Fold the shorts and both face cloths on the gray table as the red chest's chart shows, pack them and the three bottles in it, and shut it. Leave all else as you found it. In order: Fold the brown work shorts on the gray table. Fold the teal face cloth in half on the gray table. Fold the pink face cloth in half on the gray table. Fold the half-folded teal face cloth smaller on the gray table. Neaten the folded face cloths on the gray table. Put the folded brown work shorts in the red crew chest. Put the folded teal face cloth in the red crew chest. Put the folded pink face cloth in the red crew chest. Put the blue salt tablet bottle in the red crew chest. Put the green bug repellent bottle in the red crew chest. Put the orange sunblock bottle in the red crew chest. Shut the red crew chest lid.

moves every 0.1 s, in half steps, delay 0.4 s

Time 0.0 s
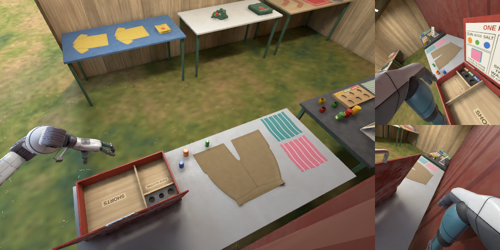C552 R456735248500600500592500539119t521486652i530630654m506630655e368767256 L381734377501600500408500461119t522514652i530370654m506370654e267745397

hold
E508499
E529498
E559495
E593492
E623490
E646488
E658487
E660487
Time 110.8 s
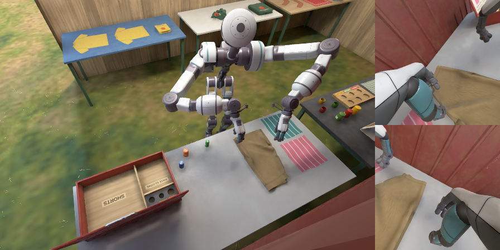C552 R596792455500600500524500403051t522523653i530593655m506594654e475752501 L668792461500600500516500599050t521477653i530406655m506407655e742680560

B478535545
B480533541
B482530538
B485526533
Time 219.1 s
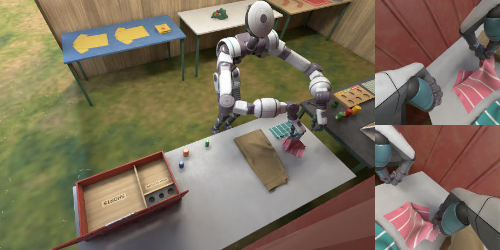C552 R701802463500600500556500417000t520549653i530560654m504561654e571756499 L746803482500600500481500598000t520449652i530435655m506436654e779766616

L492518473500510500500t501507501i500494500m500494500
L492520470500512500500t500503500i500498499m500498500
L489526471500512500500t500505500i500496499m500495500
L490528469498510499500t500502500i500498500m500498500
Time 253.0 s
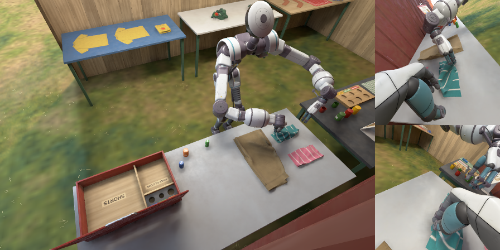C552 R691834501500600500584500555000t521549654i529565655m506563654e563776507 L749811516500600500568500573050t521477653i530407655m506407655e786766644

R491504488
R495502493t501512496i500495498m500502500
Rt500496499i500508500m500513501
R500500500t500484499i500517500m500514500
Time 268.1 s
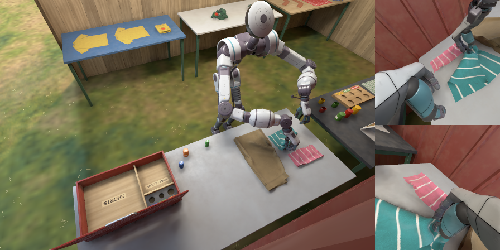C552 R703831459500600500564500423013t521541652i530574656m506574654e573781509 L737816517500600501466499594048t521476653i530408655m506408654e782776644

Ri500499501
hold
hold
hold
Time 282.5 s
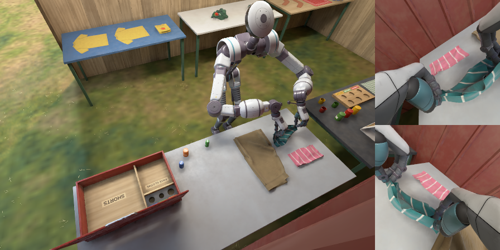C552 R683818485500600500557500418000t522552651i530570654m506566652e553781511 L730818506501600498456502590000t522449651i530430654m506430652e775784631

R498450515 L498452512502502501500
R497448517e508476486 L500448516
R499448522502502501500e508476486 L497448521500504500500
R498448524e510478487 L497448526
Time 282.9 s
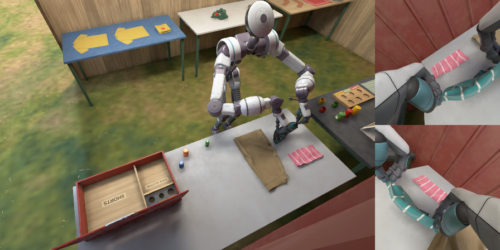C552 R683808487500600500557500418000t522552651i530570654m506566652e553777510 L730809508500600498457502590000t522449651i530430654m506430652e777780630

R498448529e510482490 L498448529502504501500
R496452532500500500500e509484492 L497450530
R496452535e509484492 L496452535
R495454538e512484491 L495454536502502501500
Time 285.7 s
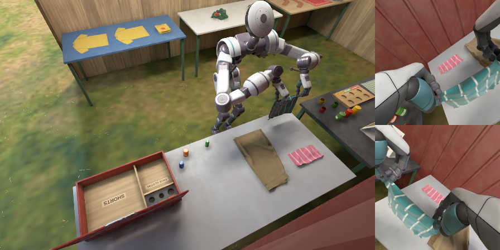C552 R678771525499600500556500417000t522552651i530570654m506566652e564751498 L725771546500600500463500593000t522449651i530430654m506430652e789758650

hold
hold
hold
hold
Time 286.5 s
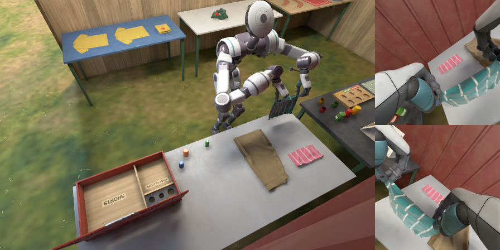C552 R678771525499600500556500417000t522552651i530570654m506566652e564752498 L725771546500600500463500593000t522449651i530430654m506430652e789759650

hold
hold
R500510500 L501510498
R500518500 L501520498
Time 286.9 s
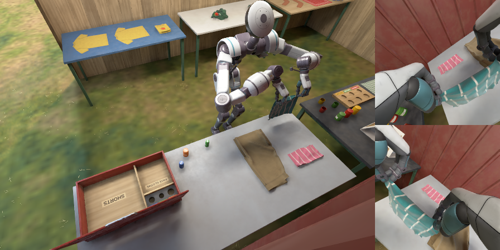C552 R678771525499600500556500417000t522552651i530570654m506566652e564752498 L725771546500600500463500593000t522449651i530430654m506430652e789759650

R501526498 L502526497
R503528495 L503526495
R502532492 L502530492
R503532490 L503534490
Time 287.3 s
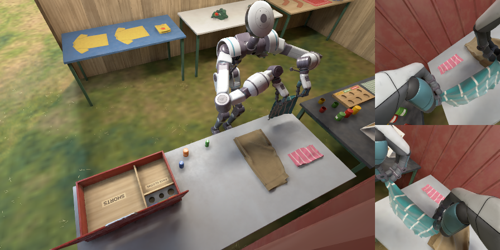C552 R678773525499600500556501417000t522552651i530570654m506566652e564752499 L726773546500600500463500593000t522449651i530430654m506430652e789759651

R505532487 L505534487
R506534485 L506534485
R507536483e488512505 L507536483
R508538482e488512505 L506536481
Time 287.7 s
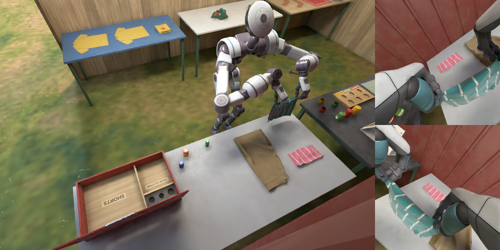C552 R678779524499600500556501417000t522552651i530570654m506566652e562756500 L726779544500600500463500593000t522449651i530430654m506430652e788762652

R508536477e488514505 L508536477
R509538475e490516506 L509538475
R511536472 L510536474
R510534469 L514534471
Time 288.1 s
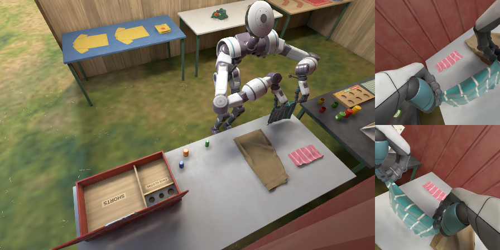C552 R680786520499600500556501417000t522552651i530570654m506566652e560759501 L727786541500600500463499593000t522449651i530430654m506430652e787765653

R510536469 L512536470
R511536467 L513536468
R514534467499500497500 L512534466
R514534467 L515532465
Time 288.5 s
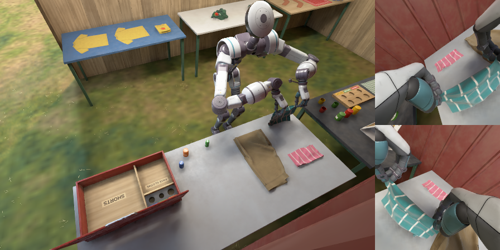C552 R682794515499600500556501417000t522552651i530570654m506566652e559762502 L730794535500600500464499593000t522449651i530430654m506430652e786768651

R513532464 L515532465
R513530464e502504501 L513532464498500499500
R514530462 L514530462e495510481
R514528462 L514528462
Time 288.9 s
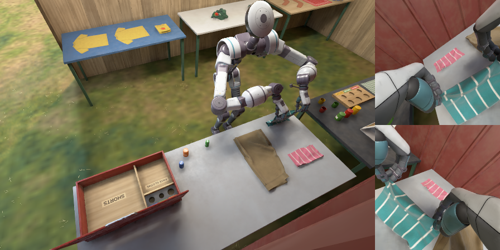C552 R685801508500600500556500417000t522552651i530570654m506566652e558765503 L732801528500600501463499593000t522449651i530430654m506430652e784772648

R514526462 L516526463
R514526462 L515528465
R516526463 L514526462
R515524465 L514522462
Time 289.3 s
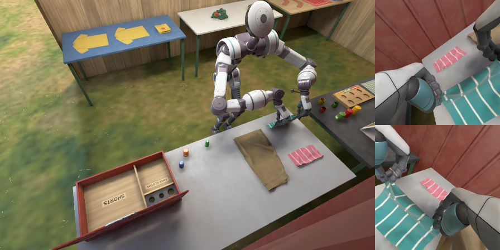C552 R688807500500600500556500417000t522552651i530570654m506566652e558767504 L735807521500600500463500593000t522449651i530430654m506430652e782775644

R513522464500500500500 L515522465
R512520466e510498499 L512520466
R514518467 L512518466
R513516468 L514516467
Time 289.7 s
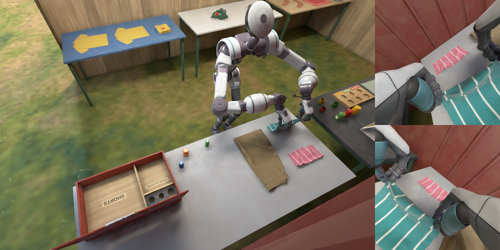C552 R691812494500600500556500417000t522552651i530570654m506566652e560768504 L738812514500600500463500593000t522449651i530430654m506430652e781778641

R510518469 L513518468
R510516469 L512514470
R511512472 L510512474
R512510475 L509512475
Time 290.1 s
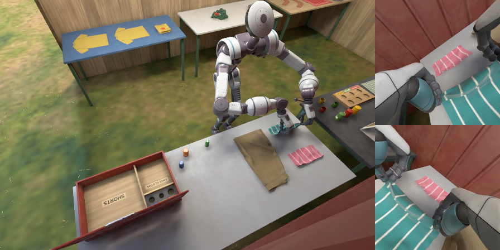C552 R694816486500600501556501417000t522552651i530570654m506566652e562769504 L741816506500600500463500593000t522449651i530430654m506430652e778780636

R508510477 L510510478
R508510482 L509508480
R504506489 L504504489
hold
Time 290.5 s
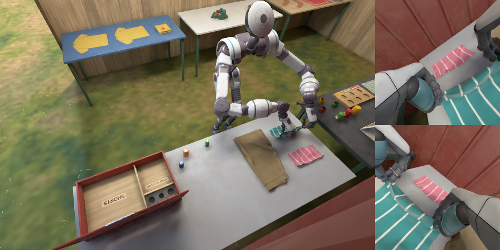C552 R696819481500600501556501417000t522552651i530570654m506566652e564769504 L743819501500600500463500593000t522449651i530430654m506430652e777782633

R498498499 L500500500
hold
hold
hold
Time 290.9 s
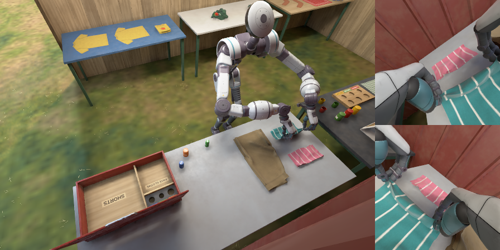C552 R697820477500600500556500417000t522552651i530570654m506566652e566770504 L745820498500600500463500593000t522449651i530430654m506430652e776783630

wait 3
R503500495 L503500495
R505502487e506492497 L504502489
R508502482 L507502483
R507502479 L508502482
R508502482 L509502480
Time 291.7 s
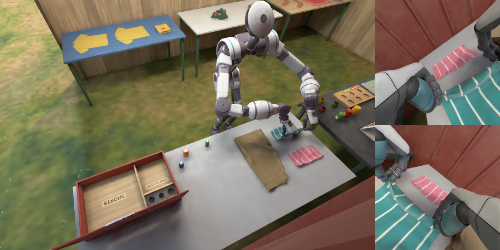C552 R697820477500600500556500417000t522552651i530570654m506566652e566770504 L745820498500600500463500593000t522449651i530430654m506430652e776783630

R509502480 L508502477e499496481
R510502478 L508502477
R508502477 L508502477
R509500475 L508500477
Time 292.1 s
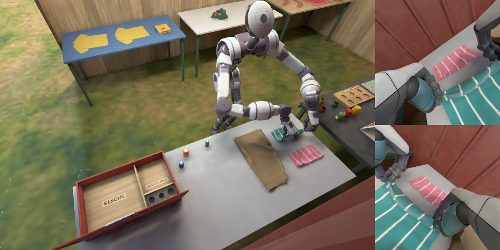C552 R698821474500600500556500417000t522552651i530570654m506566652e567769504 L746820495500600500463500593000t522449651i530430654m506430652e775783628

R508502477 L511500476
R509502480 L510502478
R508502482e508492498 L507502479
R507502483 L505502482
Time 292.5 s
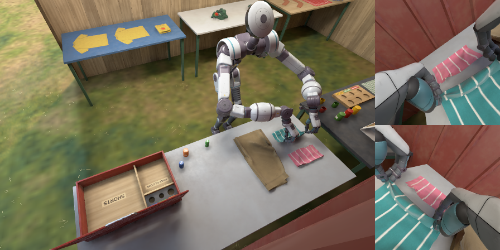C552 R700821469500600500556500417000t522552651i530570654m506566652e570769503 L748821490500600500463500593000t522449651i530430654m506430652e774782623

R504500484 L505500487
R503502490 L504502493
R502500497
hold
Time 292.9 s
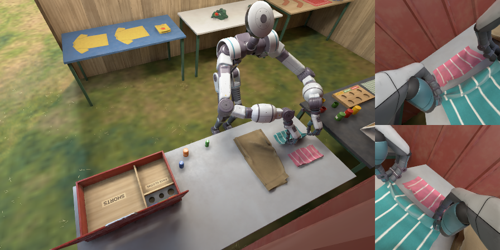C552 R702821465500600500556500417000t522552651i530570654m506566652e572768503 L749821485500600500463500593000t522449651i530430654m506430652e772782620

hold
hold
R500496500 L499496502
R499492502 L499492502
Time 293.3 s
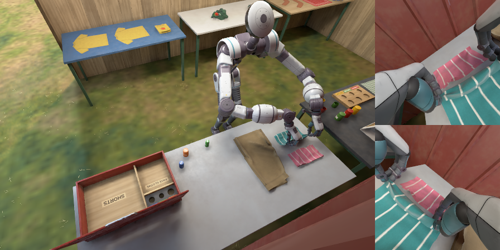C552 R703822463500600500556500417000t522552651i530570654m506566652e572768503 L750821484500600500463500593000t522449651i530430654m506430652e772782619

R497484505 L498484503
R496480507 L498478508
R497472510 L496472511
R495468513 L495468513
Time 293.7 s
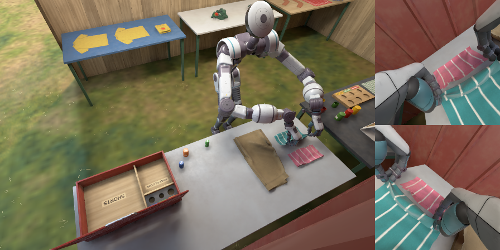C552 R703821463500600500556500417000t522552651i530570654m506566652e572768503 L750821484500600500463500593000t522449651i530430654m506430652e772782619

R493462517 L494462515
R492458518e492478493 L492458518
R492454523 L490456522
R491452525 L490452526
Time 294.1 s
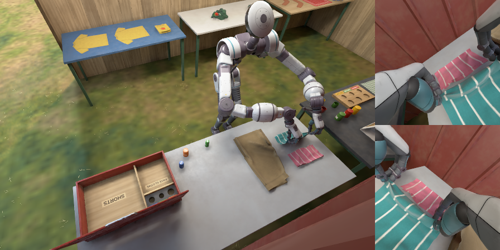C552 R702816465500600500556500417000t522552651i530570654m506566652e571766502 L749816486500600500463500593000t522449651i530430654m506430652e774781620

R488452530 L490452531
R488448534 L488450534e517476514
R485450540 L483450539
R483450543 L483450543
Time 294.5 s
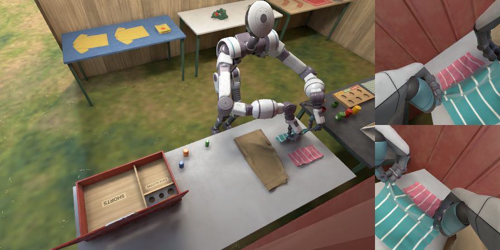C552 R700807470500600500555500417000t522552651i530570654m506566652e569762501 L747807490500600499463501593000t522449651i530430654m506430652e776778622

R481452546e487478495 L480452548
R480454551e488476493 L480454551
R479460557e489480496 L478458554
R478464559e488486498 L477464558
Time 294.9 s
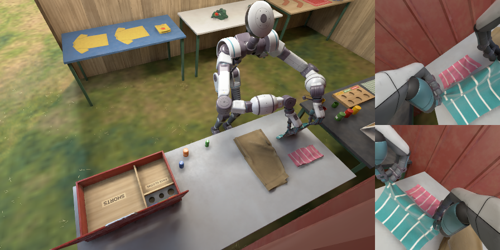C552 R697798476500600500556500417000t522552651i530570654m506566652e567760500 L745798497500600499463501593000t522449651i530430654m506430652e778774625

R476466560 L476466562
R474472563 L474472563
R474476566 L474476563
R476480567 L474482563
